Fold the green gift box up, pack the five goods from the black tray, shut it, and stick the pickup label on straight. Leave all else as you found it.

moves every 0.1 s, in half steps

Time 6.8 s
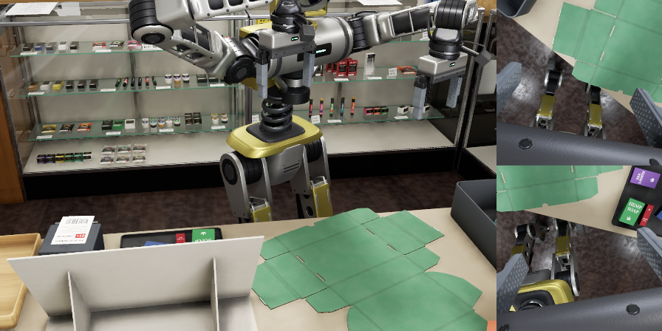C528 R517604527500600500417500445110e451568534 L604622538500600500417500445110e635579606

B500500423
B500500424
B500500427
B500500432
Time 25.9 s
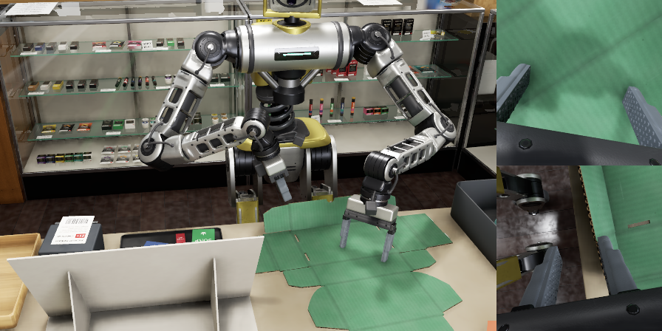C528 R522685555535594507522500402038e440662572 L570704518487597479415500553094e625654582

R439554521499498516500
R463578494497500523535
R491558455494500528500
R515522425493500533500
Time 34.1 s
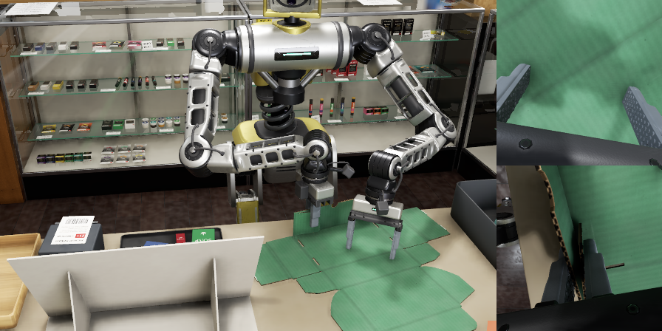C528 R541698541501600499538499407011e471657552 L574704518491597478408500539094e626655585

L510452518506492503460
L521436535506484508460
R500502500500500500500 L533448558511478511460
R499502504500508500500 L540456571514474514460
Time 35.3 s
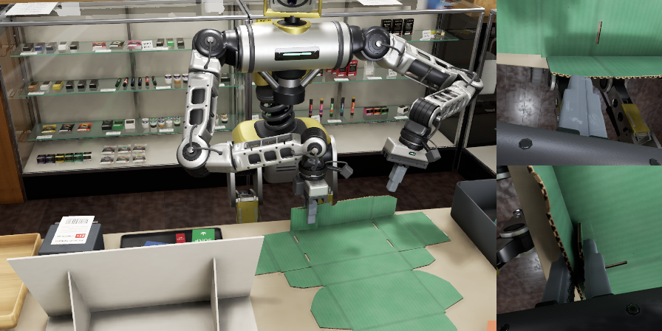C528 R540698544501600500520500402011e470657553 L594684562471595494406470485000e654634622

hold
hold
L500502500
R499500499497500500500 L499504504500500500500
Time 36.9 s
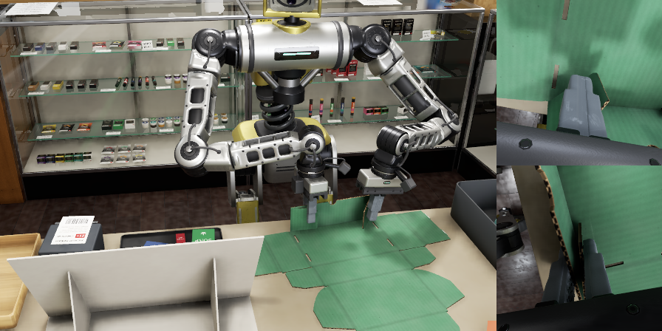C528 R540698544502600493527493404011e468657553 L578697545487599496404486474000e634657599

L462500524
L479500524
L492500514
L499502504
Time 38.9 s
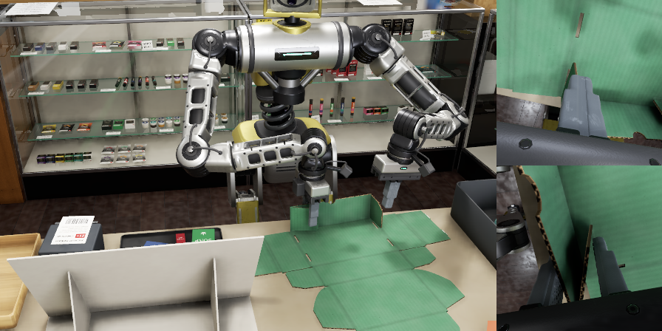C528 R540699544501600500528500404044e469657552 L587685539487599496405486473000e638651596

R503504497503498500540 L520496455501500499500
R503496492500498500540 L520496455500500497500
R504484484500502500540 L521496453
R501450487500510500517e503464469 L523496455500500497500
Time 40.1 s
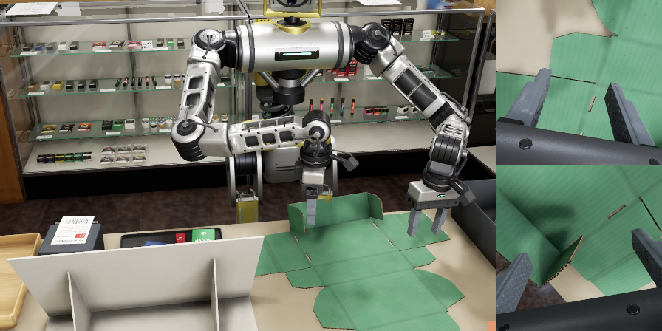C528 R539680527502600501480502402101e468638540 L604691517492600498404491473060e634647584

R494502449501534499500 L527538507
R496500448501536499500 L516524504
R496500448501536499500
R494500449501534499500 L501500501
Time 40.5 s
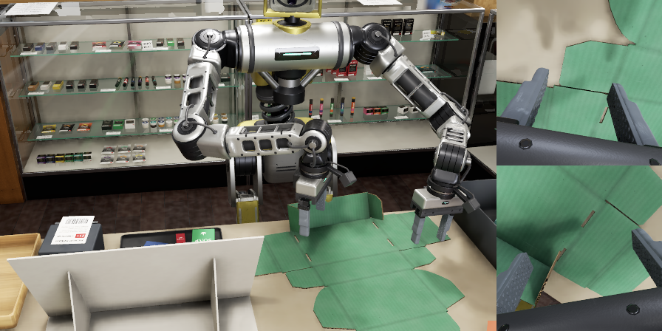C528 R538680515503600503454504411101e470638539 L607695518492600498404492472060e635648587

R494502449501534499500
R494502449501536499500
R494502449501536499500
R493504451500534500500
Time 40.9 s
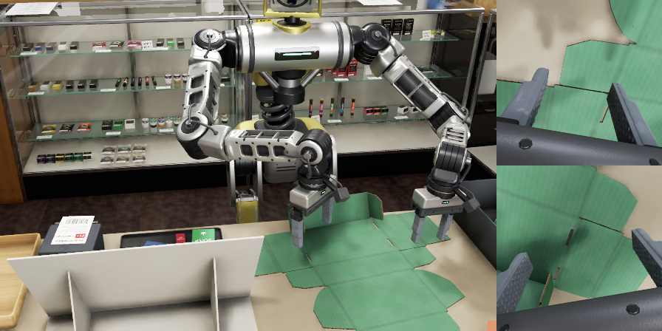C528 R537681504505600503432506427101e472636538 L607694518492600498404492472060e635648587

R491506455500534500500
R486516466501536499500
R482526476500536497460
R477536483501536499500
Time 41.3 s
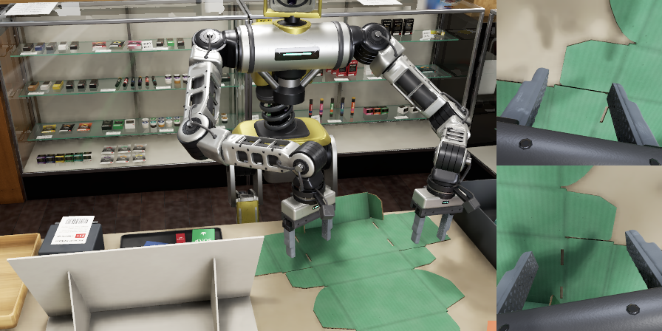C528 R533685497506600502415507448074e473637539 L607694518492600498404492472060e635648587

R475542489501534499500
R472544492500534500500
R473540493500532500500
R484524496501520499500
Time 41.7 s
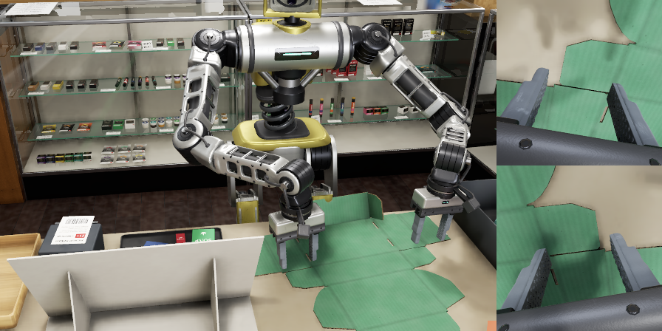C528 R528694495507600502405508471061e470641541 L607694518492600498404492472060e635648587

hold
hold
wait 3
L497500500
hold
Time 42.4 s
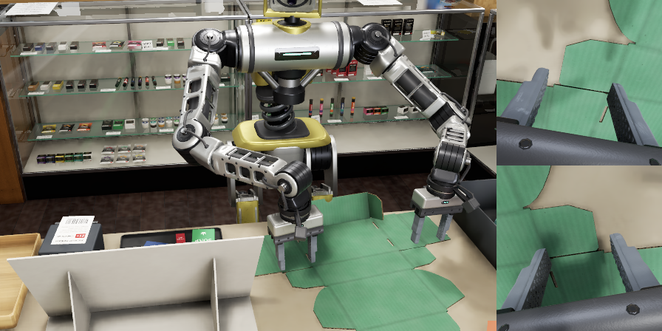C528 R528694495508600502404508471061e469642542 L607694518492600498404492472060e635648587

hold
hold
R503538500 L497538500
R506572500 L493572499
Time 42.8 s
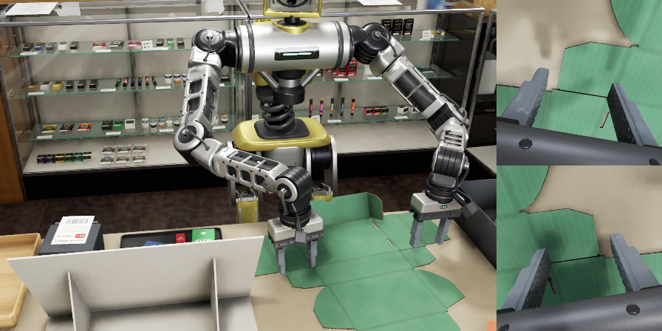C528 R528700495508600502404508472061e470643542 L607700518492600498404492472060e634649587

R513560504 L487558496
R518522504e511502500 L482522493
R517504506 L480506494
R516504504 L480506494
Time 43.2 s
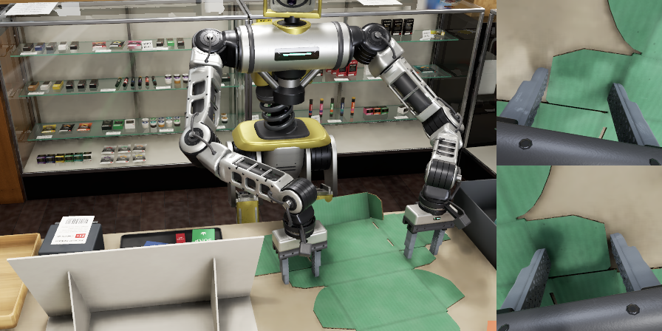C528 R531705496507600502404507472062e473645543 L604705517494600498404493471061e631652586

R513500504 L486502497
R506496503500502497500 L489498494499504504500
R490494507500510497500 L477496477499512504500
R477494511500518497500 L469494460499520504500
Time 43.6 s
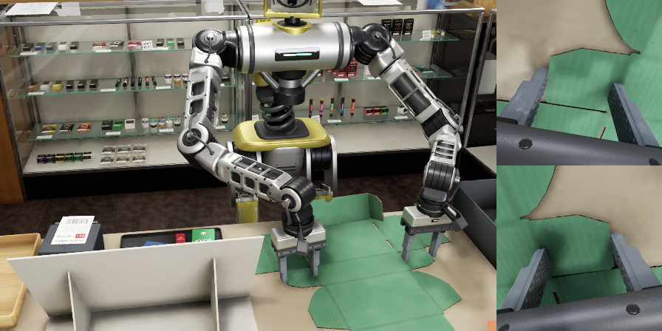C528 R528704497506600501403506477062e472645543 L602705514494600499403493477061e630652584

R486494509 L474492469
R501488504501504496500 L484488487
R514474506 L486476497
R518462504 L482462496
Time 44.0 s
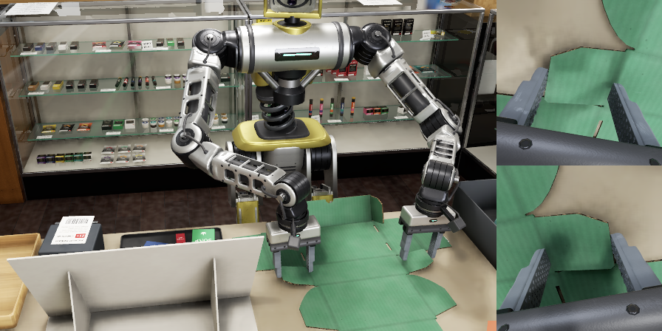C528 R527701497506600501402506481062e468645543 L600701512494600499402493480062e627650580

R524462504 L475460494
R521470504 L479470496499502504500
R494494500501498490500 L504496501497502511500
R467520496501498484500 L531522506496502516500
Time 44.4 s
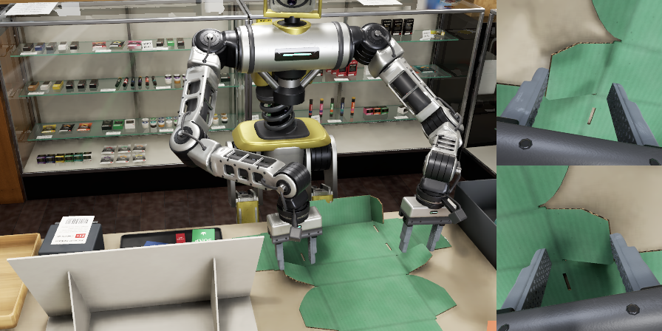C528 R527697497510599501402510481061e468644543 L600697512489599498402489481060e628649580

R470540496503500489500 L530540504499500510500
R494544500 L507542501
R514530503 L486530497
R523508503 L477508494
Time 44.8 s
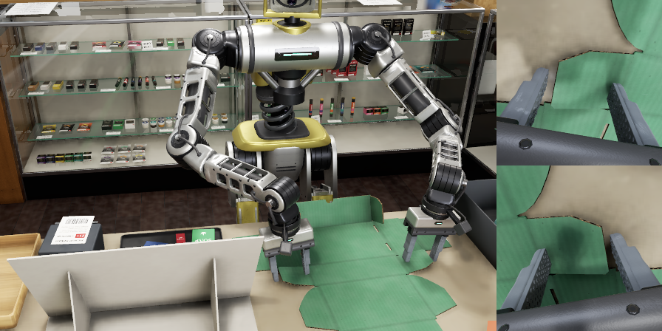C528 R526704497513599502403514481061e465647545 L601704512487599498403487481060e629651583

R520484503500500497500 L477486494499502504500
R516462501 L486464497
R528444506500500494500 L473446496499500504500e504484487
R542442508 L456442493
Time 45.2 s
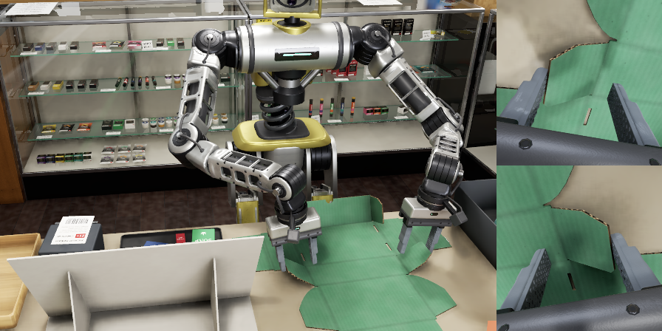C528 R530695498515599502403515481062e467645544 L597696511486599497403485481061e629650581

R557454511 L442452490
R565468511501500499489 L436468490500502503489
R558486510500500494500 L443486489499500507500
R545500508501500487484e518502501 L453500490497500514490
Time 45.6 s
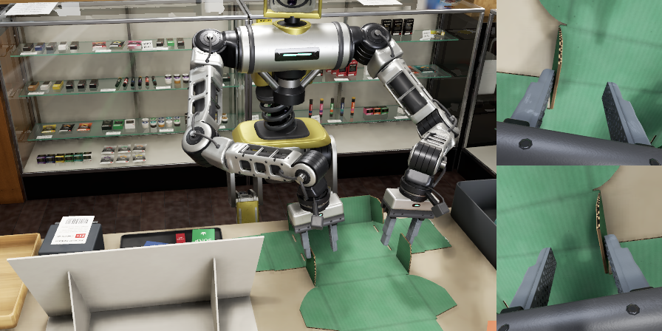C528 R543690500518598503404518481040e475643542 L584690508482598496404481481040e624649575

R537512508504500479500e501510507 L462512493496500521500
R534520506506500472488 L466520494494500528488
R525528503506500469500 L475528494494500531500
R520534503506500469500 L480534497494500531500
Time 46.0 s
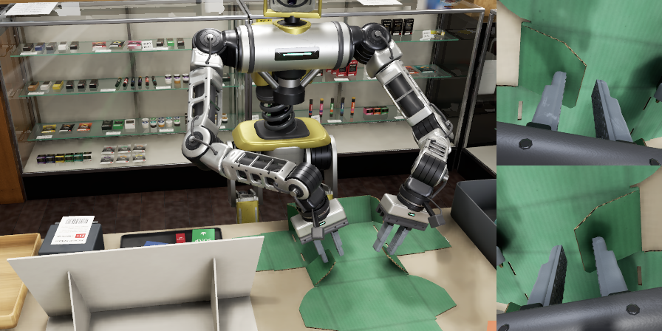C528 R549695502538592507410539482028e474647544 L578695507462592493410461483028e622653578

R516540504504500473500 L483540497496500527500
R514542503503500480500 L486542497497500520500
R508530500501500490500 L492530497
R504516501 L497518500
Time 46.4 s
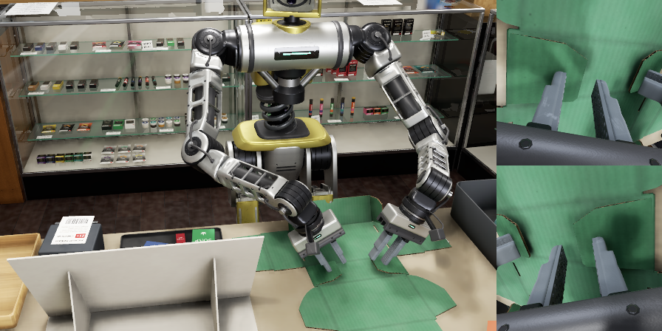C528 R551700502549587509415550483028e474652548 L576701507451587490415450484027e620656581

R504516501 L497518500501500501500
R503512500501500501503 L497514500501500499503
R500494500499500513500 L501496501504500487500
R490476499496500527500 L510476501506500475500
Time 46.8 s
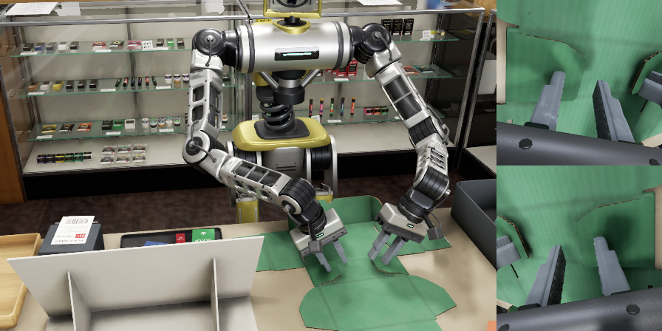C528 R551700502543590508412544483031e474651547 L576700507457590492412456483030e620656581

R476464496494500534500 L524464504504500467500
R466468494494500534500 L535466507504500465506
R459494487499498535500 L541486513507500465500
R458516480506498537500 L542496514508500466500
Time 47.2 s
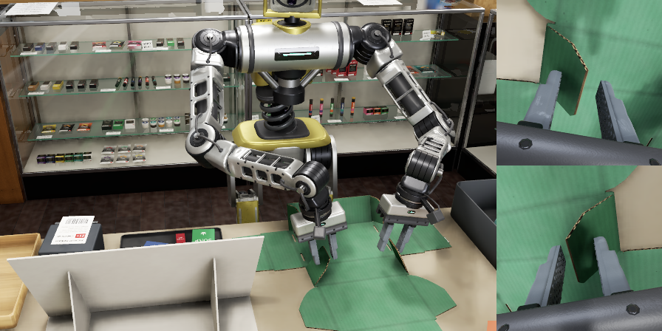C528 R543696500518598506404519481031e477645543 L583695509482598496404481482036e622651577

R458524477509498537500 L544500518507500467500
R460522480507498533500 L542500517506500469500
R476514487503500520500 L525500511503500480500
R492504494500500508500 L506500503501500493500
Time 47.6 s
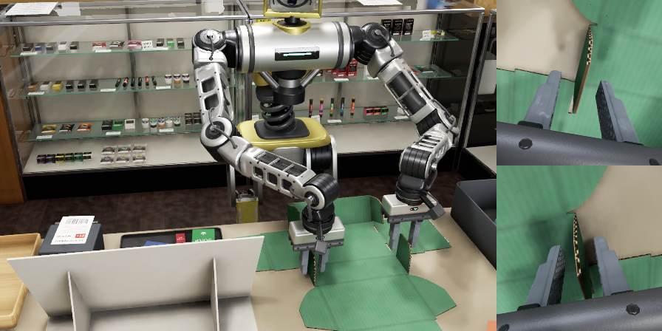C528 R537700496498599510402500481031e486639541 L591694512500600500402500481036e624649576

L500500500
R500500500500500500469
hold
hold
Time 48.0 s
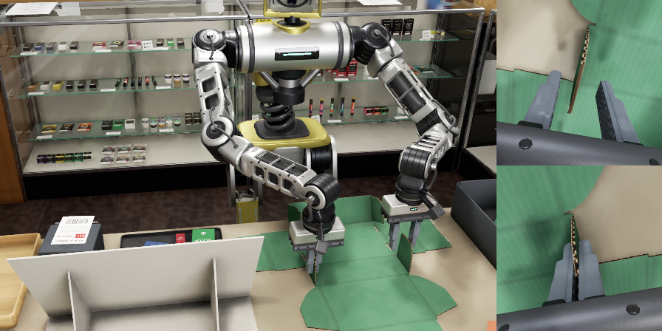C528 R537699496498599510402500481003e486639541 L590694512500600500402500481036e623649575

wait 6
R499502501
hold
hold
hold
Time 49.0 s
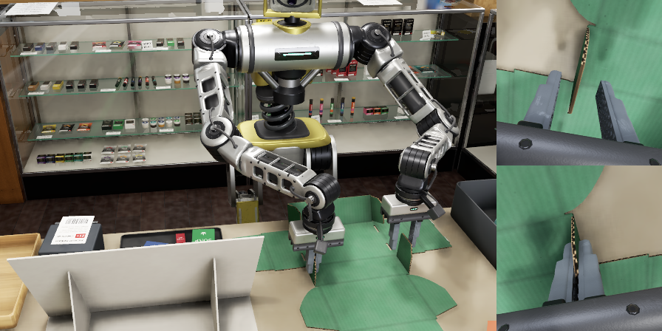C528 R537699496498599510402500481003e486639541 L590694512500600500402500481036e623649575

R499498501486500497500 L497504511504500501500
R497494506469500494500 L496508521507500501500
R497492508463500494500 L494508525508500500500
R499494510463500494500e441518511 L494508525510500501500
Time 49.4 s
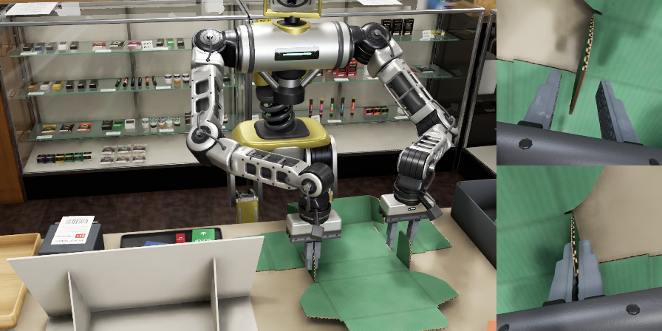C528 R536698497501600492402500481003e476643542 L590696516499600504402500481036e624650576

R499494510465498493500 L497510525510500501500
R499494510465498493500 L497510523508500503500
R497496511463500494500 L497506514
R497496511462500493500
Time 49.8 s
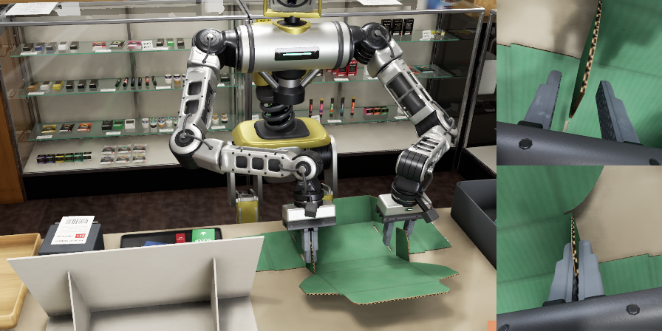C528 R536695500506594467402500481003e466647545 L589697520497599510402499481036e624651578

R499498513463498492500
R499500513465498493500
R499500513463500494500
R499502513466500494500 L500500500501500499464
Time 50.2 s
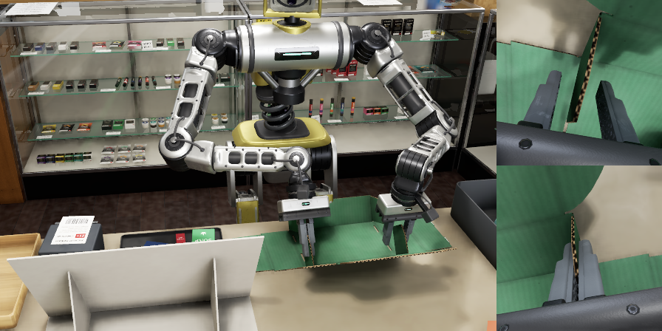C528 R535694502511581442402500481003e459651549 L589697520497599510402499481036e624651578

R500504508482500496500
L500500500500500500500
R500506503500498500500
R500506503500498500540
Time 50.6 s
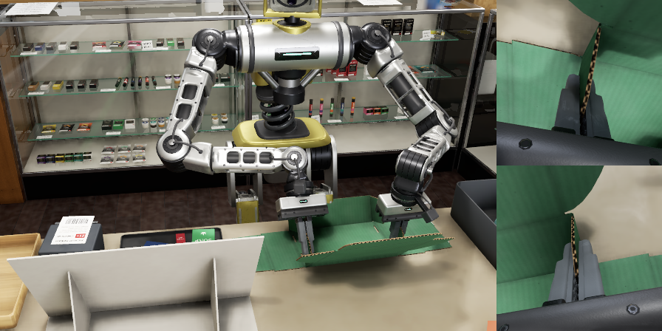C528 R535694503512575435402500481003e457652551 L589697520498599510402500481002e624651578

R501506501500500500540
R501500499499500499521
hold
R499498507500500500500 L500502500497500500500
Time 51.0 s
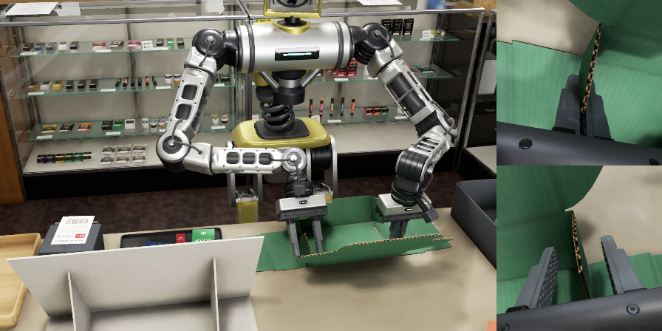C528 R535694503513575435402500481044e457653551 L589697520498599511402500481002e624651578

R496492547501500501500e492500503 L500504500487500499500
R490488589506500503500 L500506503477500497500
R486492608507500501500 L500508506473498496500
R482504609507500501500 L499508507475498494500
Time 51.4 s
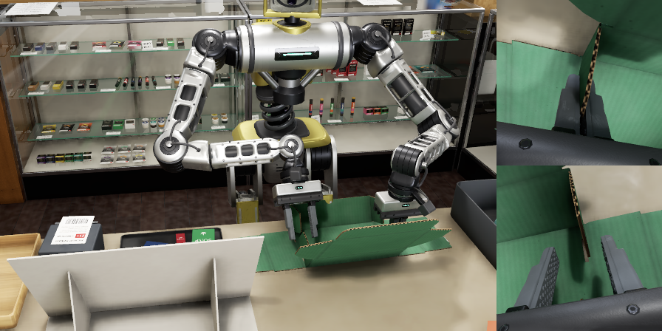C528 R533692520512577438402500480044e454655554 L589698521500600498402500481002e627652583

R479514609508500503500e487522530 L499508507475500494500
R480516602508500503480e490520527 L499508507476500496500
R486510562e493514518 L500508506476500496500
R492506520 L500508506476500496500
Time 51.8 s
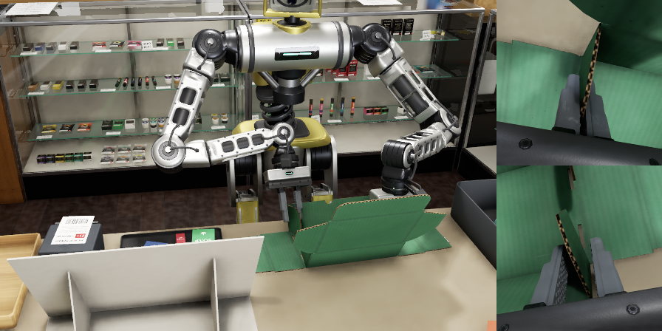C528 R529695539512580442402500480024e452659560 L588699522504598479402500481002e631654590

L500506503486500497500
hold
hold
R500500500500500500476
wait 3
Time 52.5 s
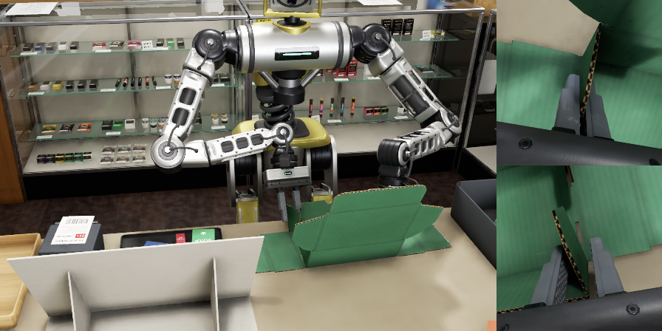C528 R528695539511581442402500480024e451659560 L588699523505596474402500481002e632655592

hold
hold
hold
hold
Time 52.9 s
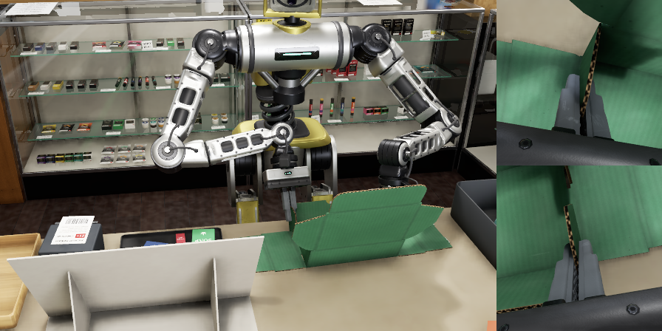C528 R528695539511581442402499480003e451659560 L589699523505596474402500481002e632655592

R500500497503500500500 L499504501497502500500
R501504493517500503500 L497506503489502500500
R503506489530500504500 L499508504480500497500e514500523
R503508489537500506500 L497508506479500496500
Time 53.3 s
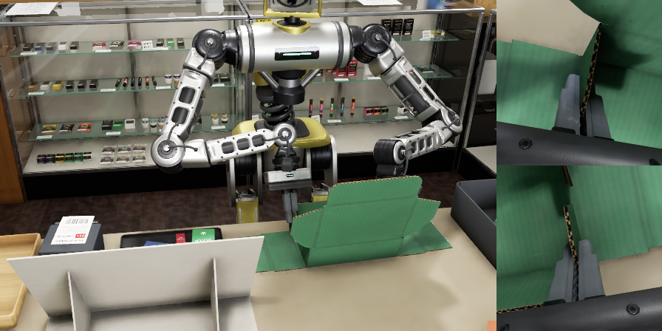C528 R528696538509589455402500480003e452658559 L588700523507593464402500481002e634655595

R503510489537500506500 L499508504479502496500
R503512489535500507500 L499510504476502496500
R503512489534500506500 L499510504476500496500
R501510493521500504500 L499512504473500496500
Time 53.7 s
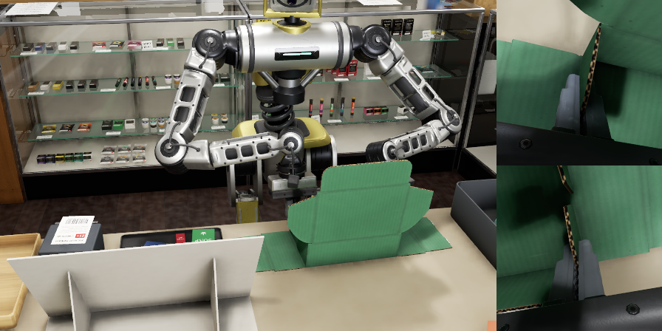C528 R529697536504598481402500481003e456656555 L588701524510584447402500481002e635656601

L499512504473500496500
L499508504483500497500
hold
hold
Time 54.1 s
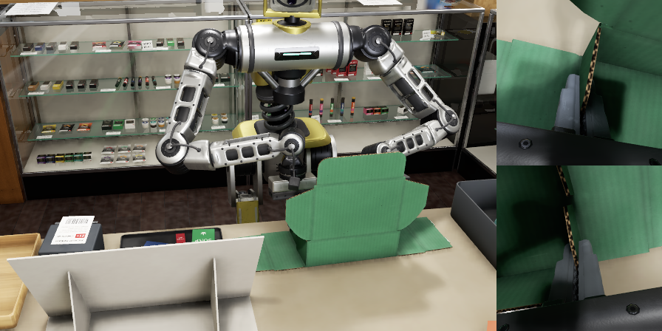C528 R529697536504598482402500480003e457656555 L588702525512579439402500481002e636658605

R501504499499500499528
hold
hold
hold
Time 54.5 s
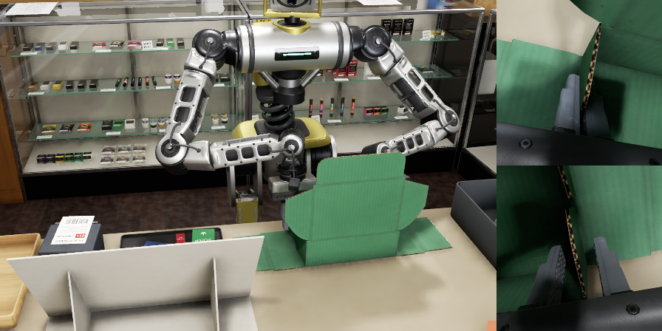C528 R529698536504598481402500480031e456656555 L588702525512579439402500481002e636658605

R499494501
R499460507
R493428510e499468470
R473432499501500496500e466452472
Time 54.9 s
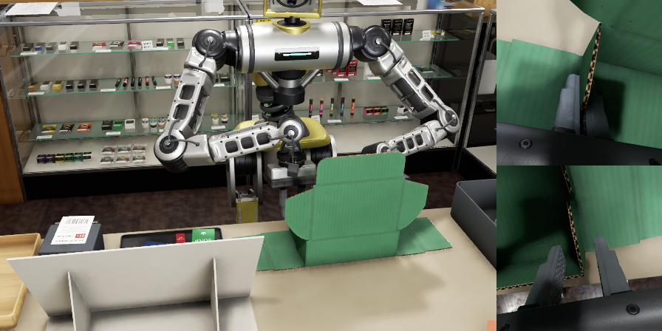C528 R528688537505598481402501480031e456653552 L588702525512579439402500481002e636658605

R448456482504498490470e429458497
R431480468504498484500
R422500459504498482500
R419508456504496482500
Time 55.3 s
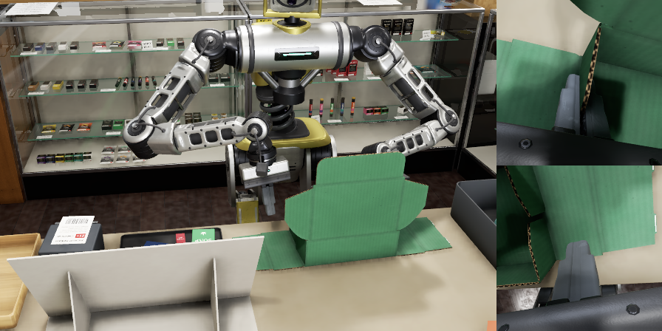C528 R512684529517597484403514479000e438645556 L588702525511579439402500481002e636658605

R421510455504496482500
R426516449504496482500
R433524445504498482500 L501506501497500500500
R439530439503498483500 L501508501496500507500
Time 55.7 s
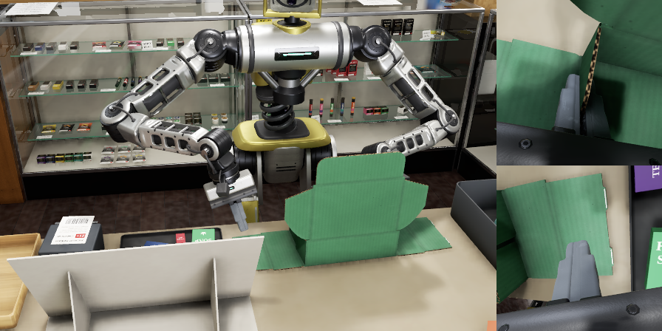C528 R497688518531594488407528477000e422639566 L588702525511579439402499481002e636658605

R446532441503496483500 L504506501494500514500
R469520463 L504506501493500518500
R489506489500500497500 L503506500493500518500
R500500500 L503506500493500518500
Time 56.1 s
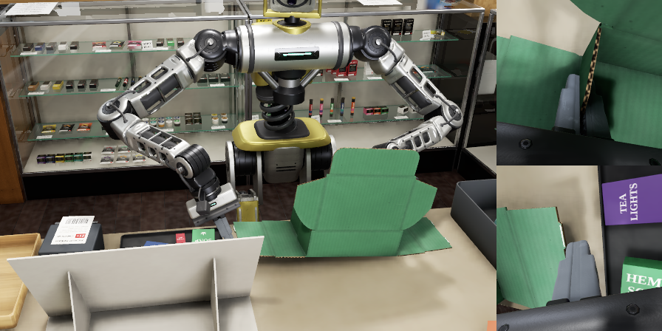C528 R491692511537592490409534476000e420638568 L588702525500578438403485482002e639655609

R504502501501500499500 L503506500493498516500
R530506504503498486500 L501506501493498510500
R551506508503496475500 L500506500496500501500
R552496510500496477500 L499508501499500490500
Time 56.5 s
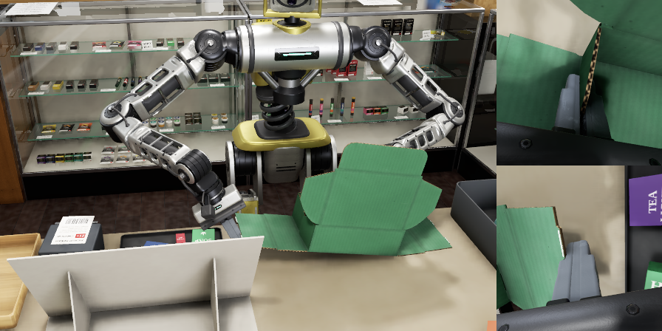C528 R497693512548587492414545475000e421640568 L589702525498578437403482481002e641654611

R548482508496496484500 L497508500499500479500
R555466513492498494500 L492510497500500477500
R555452510490500504500 L492510497499500479500
R562446508487502510500 L494510497499500487500
